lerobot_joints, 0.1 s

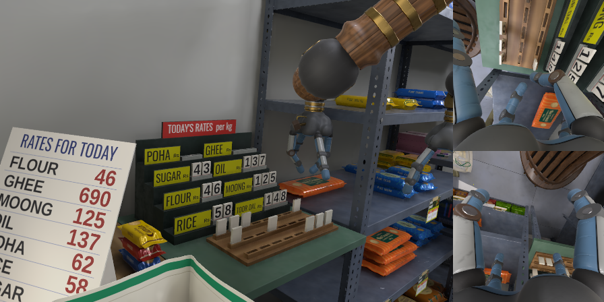R joints 25 45 -104 113 43 -97 1, 399 79 181, 0 0 -100, 0 100 0, 195, tips 0 -110 179, 109 0 179, 0 109 179, -109 0 179. L joints 69 47 -92 97 47 -93 -67, 624 375 173, 1 0 -100, 6 100 0, 16, tips 0 18 179, 146 0 158, 0 -18 179, -146 0 157. Torso joints 592. Base. Camera -397 847 436, 96 -20 -20, -19 -98 7
{"right_j1.pos": 25.4, "right_j2.pos": 44.6, "right_j3.pos": -104.4, "right_j4.pos": 113.4, "right_j5.pos": 43.2, "right_j6.pos": -97.0, "right_j7.pos": 1.0, "right_grip.pos": 100, "right_thumb_x.pos": 0.0, "right_thumb_y.pos": -109.6, "right_thumb_z.pos": 178.9, "right_index_x.pos": 109.4, "right_index_y.pos": 0.0, "right_index_z.pos": 179.0, "right_middle_x.pos": 0.0, "right_middle_y.pos": 109.4, "right_middle_z.pos": 179.0, "right_ring_x.pos": -109.4, "right_ring_y.pos": 0.0, "right_ring_z.pos": 179.0, "left_j1.pos": 69.2, "left_j2.pos": 47.1, "left_j3.pos": -91.8, "left_j4.pos": 96.5, "left_j5.pos": 46.6, "left_j6.pos": -92.8, "left_j7.pos": -66.8, "left_grip.pos": 8, "left_thumb_x.pos": 0.0, "left_thumb_y.pos": 17.7, "left_thumb_z.pos": 179.2, "left_index_x.pos": 145.8, "left_index_y.pos": 0.0, "left_index_z.pos": 157.8, "left_middle_x.pos": -0.1, "left_middle_y.pos": -17.6, "left_middle_z.pos": 179.4, "left_ring_x.pos": -146.1, "left_ring_y.pos": 0.0, "left_ring_z.pos": 157.4, "t1.pos": 592.2, "forward.pos": 0.0, "left.pos": 0.0, "turn_left.pos": 0.0}

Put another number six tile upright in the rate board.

{"right_j1.pos": 25.4, "right_j2.pos": 44.6, "right_j3.pos": -104.4, "right_j4.pos": 113.4, "right_j5.pos": 43.2, "right_j6.pos": -97.1, "right_j7.pos": 1.0, "right_grip.pos": 100, "right_thumb_x.pos": 0.0, "right_thumb_y.pos": -109.6, "right_thumb_z.pos": 178.9, "right_index_x.pos": 109.4, "right_index_y.pos": 0.0, "right_index_z.pos": 179.0, "right_middle_x.pos": 0.0, "right_middle_y.pos": 109.4, "right_middle_z.pos": 179.0, "right_ring_x.pos": -109.4, "right_ring_y.pos": 0.0, "right_ring_z.pos": 179.0, "left_j1.pos": 71.4, "left_j2.pos": 49.3, "left_j3.pos": -97.9, "left_j4.pos": 98.9, "left_j5.pos": 48.7, "left_j6.pos": -89.4, "left_j7.pos": -84.1, "left_grip.pos": 8, "left_thumb_x.pos": 0.0, "left_thumb_y.pos": 18.1, "left_thumb_z.pos": 179.4, "left_index_x.pos": 145.7, "left_index_y.pos": 0.0, "left_index_z.pos": 158.0, "left_middle_x.pos": -0.1, "left_middle_y.pos": -18.2, "left_middle_z.pos": 179.6, "left_ring_x.pos": -146.5, "left_ring_y.pos": 0.0, "left_ring_z.pos": 157.6, "t1.pos": 592.2, "forward.pos": 0.0, "left.pos": -0.1, "turn_left.pos": 0.0}
